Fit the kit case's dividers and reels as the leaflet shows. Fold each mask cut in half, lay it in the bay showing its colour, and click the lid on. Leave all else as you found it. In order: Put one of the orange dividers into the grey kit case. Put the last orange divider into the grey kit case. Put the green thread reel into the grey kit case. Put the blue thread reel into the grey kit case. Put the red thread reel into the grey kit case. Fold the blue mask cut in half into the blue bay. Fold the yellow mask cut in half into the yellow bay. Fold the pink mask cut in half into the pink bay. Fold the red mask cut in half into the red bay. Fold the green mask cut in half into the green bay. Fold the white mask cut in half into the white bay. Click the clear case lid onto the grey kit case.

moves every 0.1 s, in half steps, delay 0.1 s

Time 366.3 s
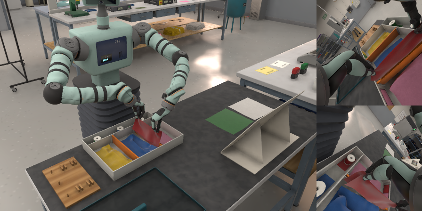C530 R475686538498600499577502564000t513535606i518547606m503544607e394629493 L499686508498600498577503563000t512466606i514455606m504459605e530628593

R519514519 L517516519498500502500
R517516517 L517516517
R517516515498500500500 L517516515498500502500
R515516515498500502500 L517516515
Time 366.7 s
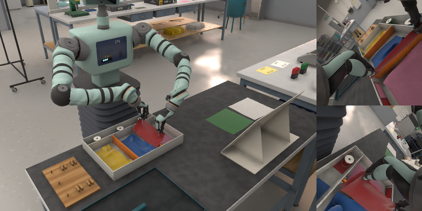C530 R479691542496600498577504564000t513535606i518547606m503544607e400632495 L504690512497600497577504563000t512466606i514455606m504459605e532632597

R515516515498500502500 L515516517498500502500
R515516515 L513514515
R513516515498500500500 L513514513
R513514513498500502500 L513514513500500502500
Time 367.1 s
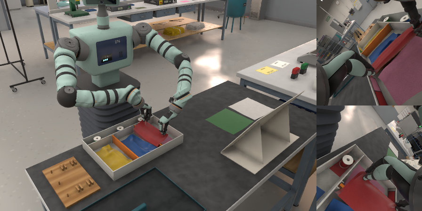C530 R483695545495600496577506564000t513535606i518547606m503544607e405635497 L507695515495600496577506563000t512466606i514455606m504459605e533635600

R513514513 L513516513498500502500
R511514513498500500500 L513516513
R511514511 L513514511
R506508508 L506506508
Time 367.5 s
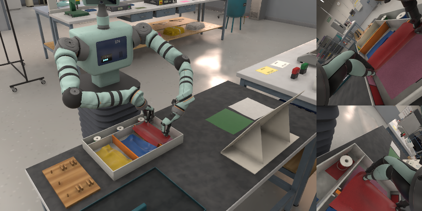C530 R486699548494600495577508564000t513535606i518547606m503544607e409638500 L510699517494600495577508563000t512466606i514455606m504459605e533638603

hold
hold
hold
hold
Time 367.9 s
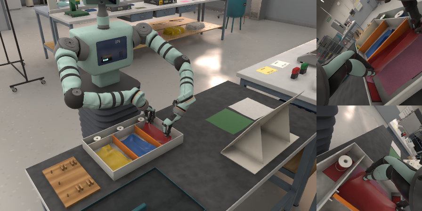C530 R487700548494600495577508564000t513535606i518547606m503544607e410639501 L512700518494600495577508563000t512466606i514455606m504459605e533638603

hold
R498496500 L498496500
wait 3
R500500502 L498498502498500502500
R502504504498500502500 L500504504e498500498
R502506506 L502508506498500502500
